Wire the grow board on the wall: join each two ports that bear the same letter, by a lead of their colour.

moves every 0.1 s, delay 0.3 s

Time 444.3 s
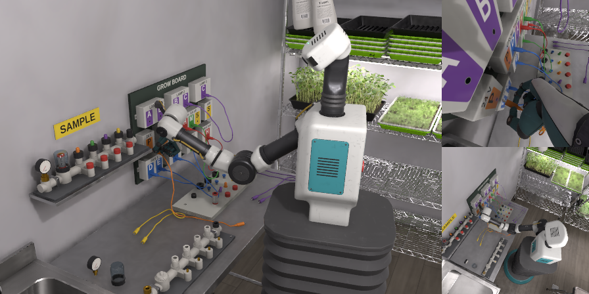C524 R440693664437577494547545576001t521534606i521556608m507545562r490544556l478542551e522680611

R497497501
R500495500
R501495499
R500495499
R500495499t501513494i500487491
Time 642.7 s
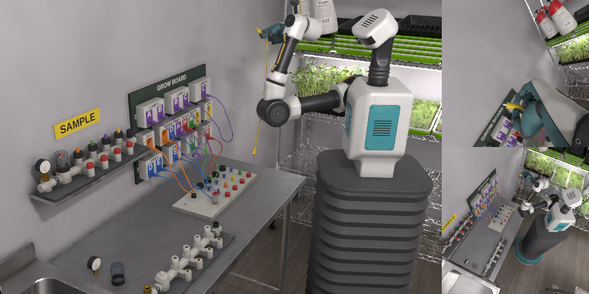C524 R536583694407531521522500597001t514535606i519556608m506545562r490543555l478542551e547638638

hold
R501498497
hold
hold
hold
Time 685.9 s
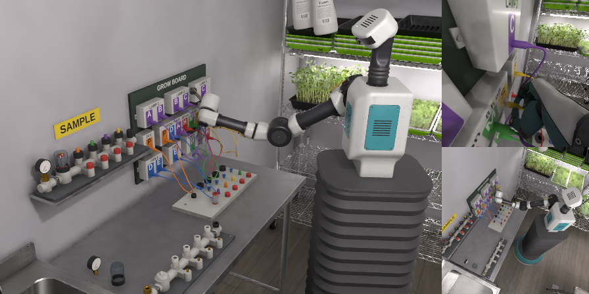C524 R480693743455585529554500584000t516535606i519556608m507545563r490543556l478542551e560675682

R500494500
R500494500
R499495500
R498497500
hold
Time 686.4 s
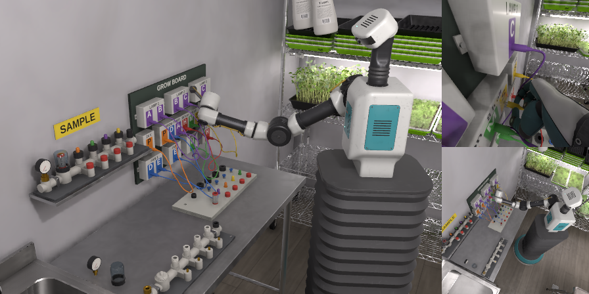C524 R480692744455585529554500584000t515536606i519556608m507545563r490543556l478542551e560674682

hold
hold
R499498501500498500500
R500499501500496500500
R499499501
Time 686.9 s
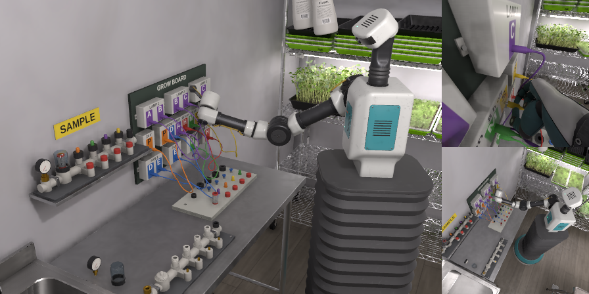C524 R480691744455585529554500584000t515536606i519556608m507545563r490543556l478542551e559674682

R498498500500498500500
hold
hold
hold
R501499498
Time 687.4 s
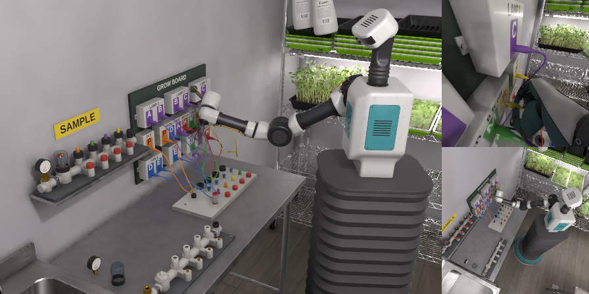C524 R480692744454585527551500586000t515536606i519556608m507545563r490543556l478542551e560675683

R505500496
R507502494
R509502494t505521486i504479485m500501499
R507500495t504517490i503483489m500501498r500501498l500501499
Rt503513493i502487492
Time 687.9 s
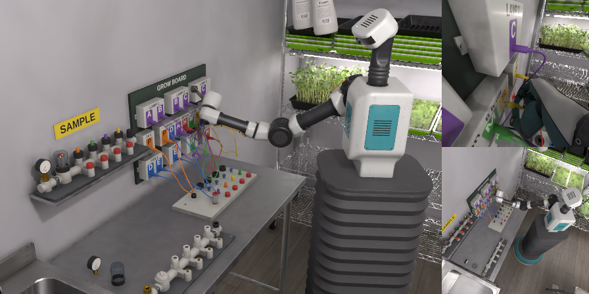C524 R480692744454585527550500586000t515536606i519556608m507545563r490543556l478542551e561676682

Rr500501499
Rt503513493m500500501r500500501l501499500
hold
hold
R501497499
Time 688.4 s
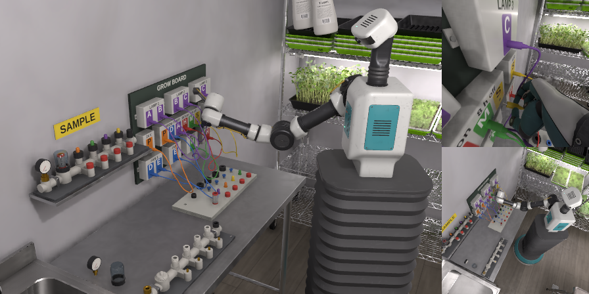C524 R482693742454585527550500586001t515535607i520556609m507546561r490544554l478543550e563679682

R501497500
hold
hold
hold
hold
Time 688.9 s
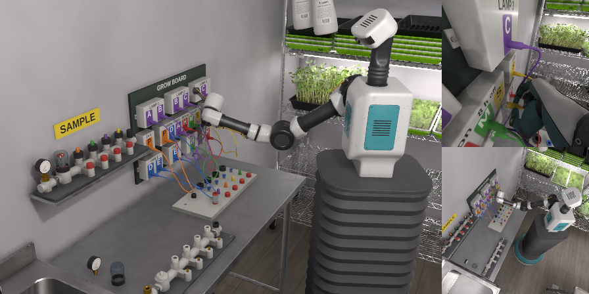C524 R482693742454585527550500586001t515535607i521556609m507546562r490544556l478542550e563679682

hold
R502500500501503501500
R501503501502506502500
R500505503502509503500
R499506504503509504500
R497504505502507503500
R496501504
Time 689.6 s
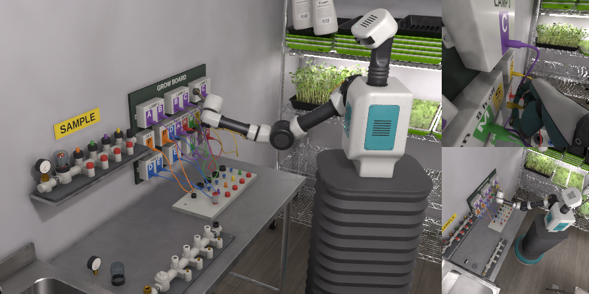C524 R482694743454583531555500583001t515535607i521556609m507546562r490544556l478542550e563678682

R497496502
R498496499t504514492i501486491l500500501
R499496499t504517491i501484490
R499496499t505519489i502482488
R499495499t505521487i504480486
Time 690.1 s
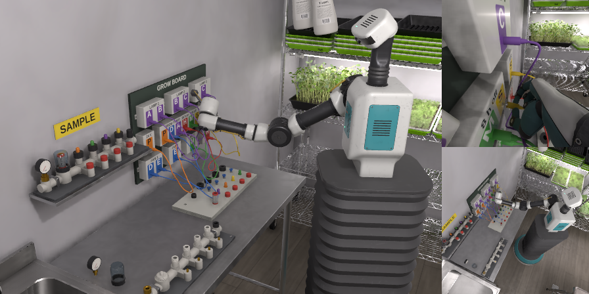C524 R481695746454581536562500578000t515535606i521556608m507546562r490544556l478542550e560675682

R499494498t506523485i504478484
R499494498t506525483i505476481
R499494498
R500495499t507525483i505477482
R500494498
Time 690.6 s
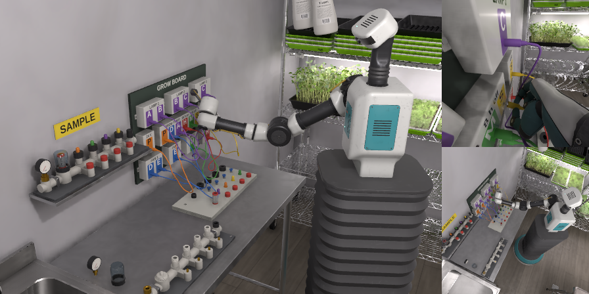C524 R480694745454581536562500579000t514536606i519556608m507546562r490544556l478542551e560675681

R500493498
R500493498
R500492498
R499491498
R499491499
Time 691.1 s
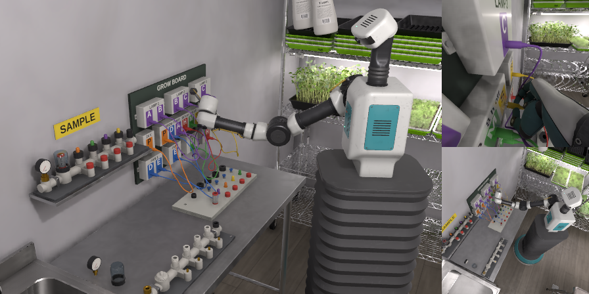C524 R480694745455582536562500578000t514536606i519556608m507546562r490544556l478542551e559674681

R499491499
R499492499
R499492499
R499491499
R499491499
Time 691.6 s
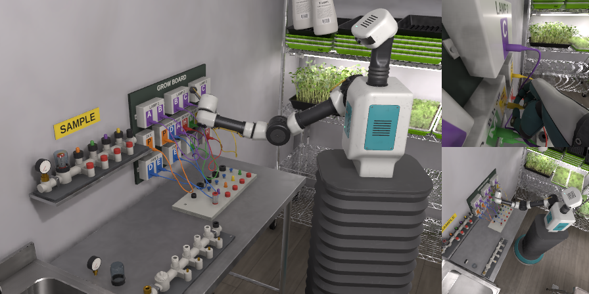C524 R480692745455582536562500579000t514536607i519556609m507546562r490544556l478542551e559673681

R498493500i506476481
R497495500
hold
hold
hold
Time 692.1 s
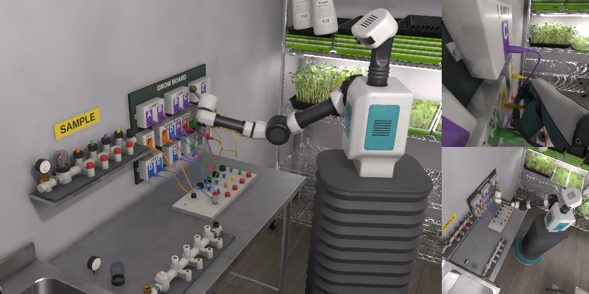C524 R479691745455582536562500578000t513536607i518556609m507546562r490544556l478542551e558673681

hold
hold
R498494499501503501500
R498493498501505501500
R497493498
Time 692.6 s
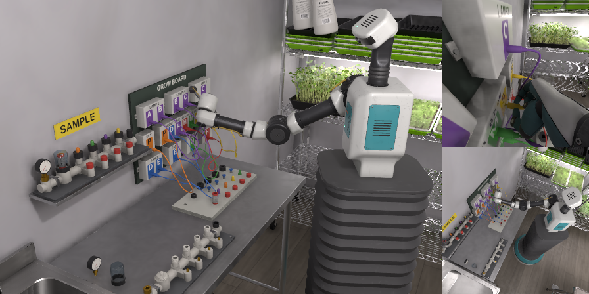C524 R479691745455582536562500578000t513536607i518556609m507546562r490544556l478542551e558673681

R497494500500501500500
R497494500
hold
hold
hold
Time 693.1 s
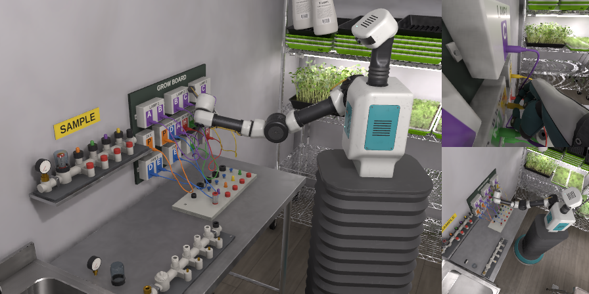C524 R479691744457582538566500575000t513536607i518556609m507546562r490544556l478542551e556670680

hold
R496494501
R493494503
R492493503
R492494503
R492495503501498503500
R492495503502497503500
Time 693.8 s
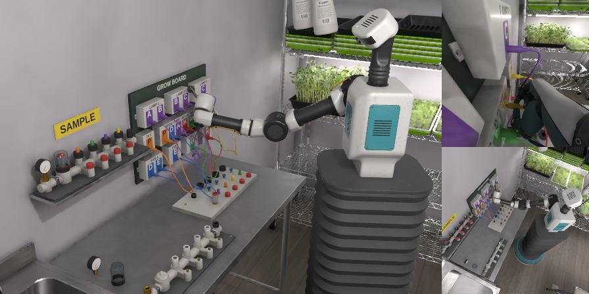C524 R479691745458582538566500575000t512536606i518556609m507546562r490544556l478542551e556669680

R493495502501498501500
R494494502499499499500
R493494501499502498500
R493495500500504500500
R493495500501504502500
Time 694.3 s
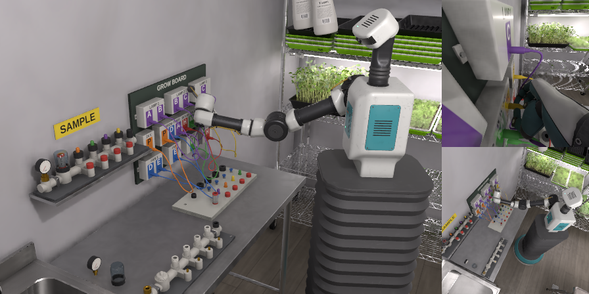C524 R478691746455581538565500576000t512536606i518556609m507546562r490544556l478542551e556669681

R494496501502501504500
R494496501501498502500
R494495501500497500500
R496495500500498499500
R498495499
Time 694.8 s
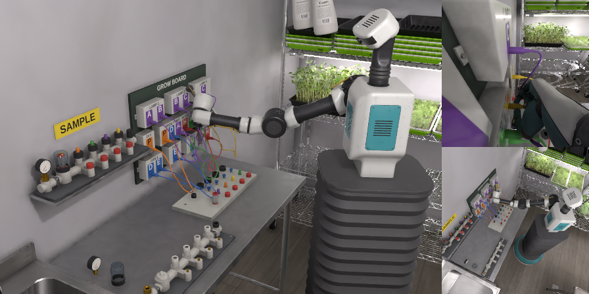C524 R477691746457581540568500573000t511536606i518556609m507546562r490544556l478542551e554666680

R498495499500499500500
hold
hold
R498496499t509525483
R499497498t509522486i505479484m500499502r500499501l500500501
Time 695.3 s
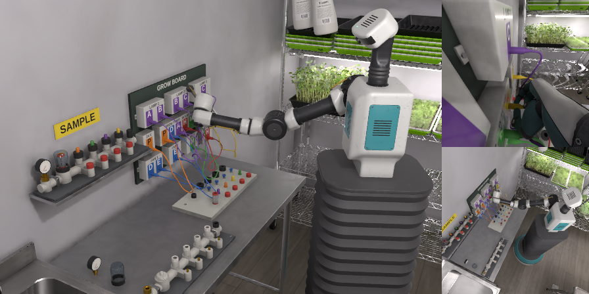C524 R478691746457582539566500575000t511536606i518556609m507546562r490544556l478542551e555667681

R500498498t507511495i502490492m500498506r500498503l501498504
Rt506498500i500504498m500500507r500498505l501498507
R501497498t505493501i499508499m500499509r500498508l501499504
R503495498t505492502i499508500l500500502
R507492496t502494500i499506500r500499506l500500502
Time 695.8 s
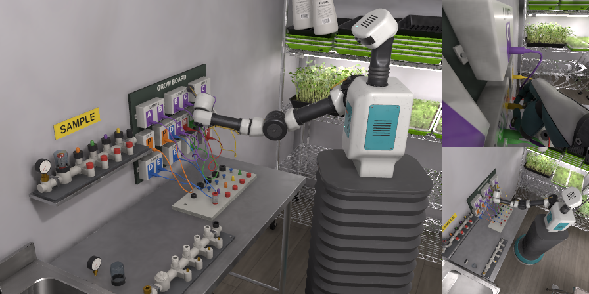C524 R478691745457582538566500575000t512536606i518557608m507544566r490542558l478540553e555668681

R512487493i500501500m500500502r500500503
R515483490t500499499r500500501
R517481490t499501499l501499501
R516482490t500506498i501496498m500500498r500500498l501500500
R513486492t500510496i501492496m500500497r500500497l501500497
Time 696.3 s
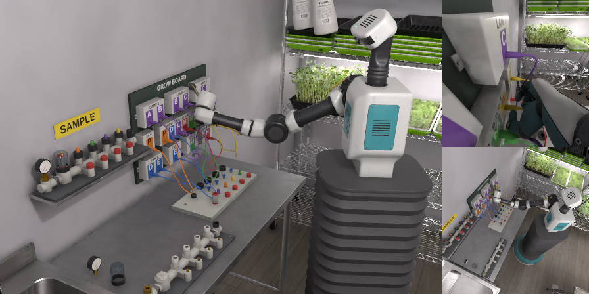C524 R480688744456581538566500575011t518528607i517565608m507543574r490540567l478540558e557671680

R509490494t500500501i500500501m500500501r499500500l500500501
R505494497r500500501
Rl500500502
R501498499
Rt500499500
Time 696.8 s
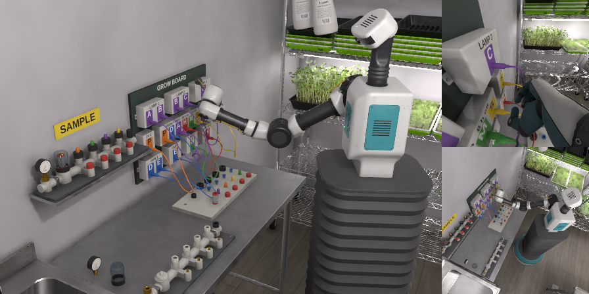C524 R487681740456581538566500575004t518533605i518561607m507543573r490540565l479539558e560675680

hold
hold
R503497498500499501500t499496500i499505500
R505496496501497501500t498485503i497516502
R510494494501494502500t496481509i497519508
R514491491502492503500t498486507
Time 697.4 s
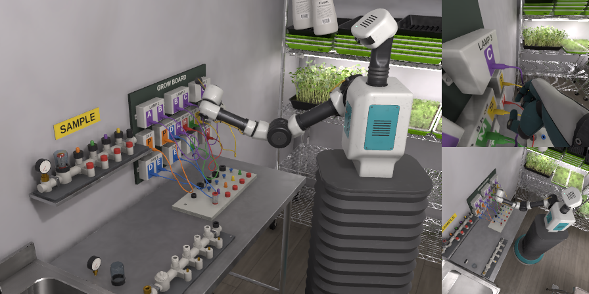C524 R487681740457582538566500575009t518530606i518564608m507543575r490540566l479539559e560675680

R522487487503490504500t498493504
R528484482504489505500t499497501i500502501
R534480479505491507500
R538478479506494508500t501499501
R541477481506497509500
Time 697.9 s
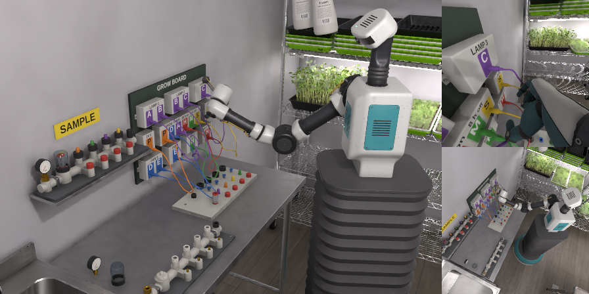C524 R492678737449578535557501582038t514511614i515584616m507543575r490540566l479539559e567684679

R542477484505498509500
R543478488504498509500
R542479491504497508500
R538482493503496506500
R531485494502496504500
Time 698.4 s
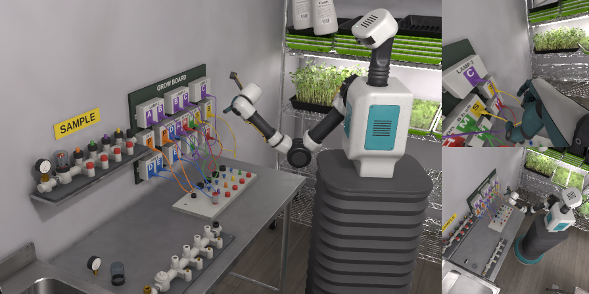C524 R511667728434567536548500588040t515509616i515584616m507543575r490540566l479539559e580696676

R521490496502497502500
R512493497501498501500
R505496497
hold
hold
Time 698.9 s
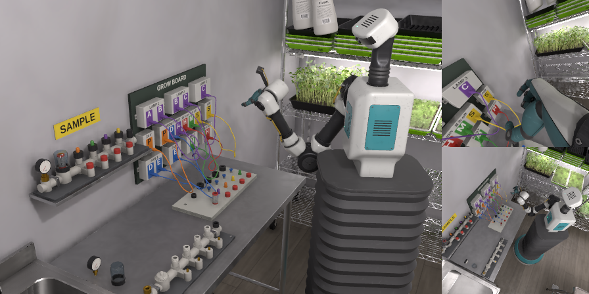C524 R528659725426558534542500591040t515509616i515584616m507543575r490540566l479539559e590701678

hold
hold
hold
hold
R500499499
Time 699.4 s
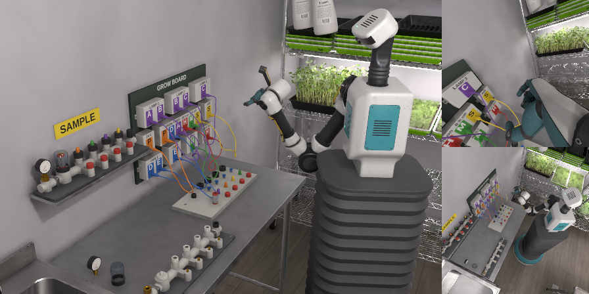C524 R530658724425558533541500591040t515509616i515584616m507543575r490540566l479539559e591701678

hold
hold
hold
hold
hold
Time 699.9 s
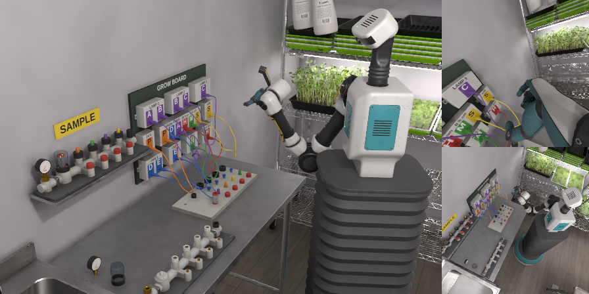C524 R530658724425558533541500591040t515509616i515584616m507543575r490540566l479539559e591701678

hold
hold
hold
hold
hold
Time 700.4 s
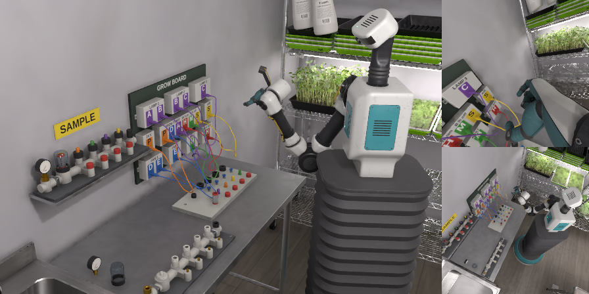C524 R530658724425558533541500591040t515509616i515584616m507543575r490540566l479539559e591701678

hold
hold
hold
hold
hold
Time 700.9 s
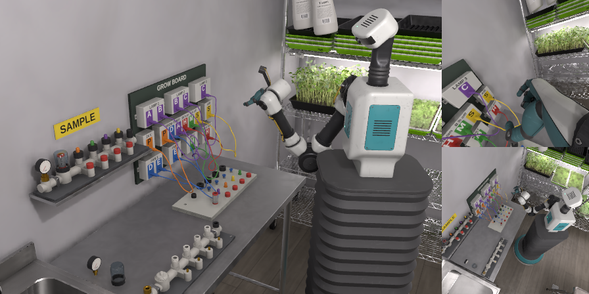C524 R530658724425558533541500591040t515509616i515584616m507543575r490540566l479539559e591701678

hold
hold
hold
hold
hold
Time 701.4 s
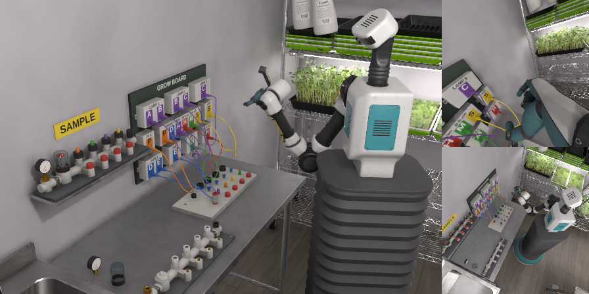C524 R530658724425558533541500591040t515509616i515584616m507543575r490540566l479539559e591701678

done
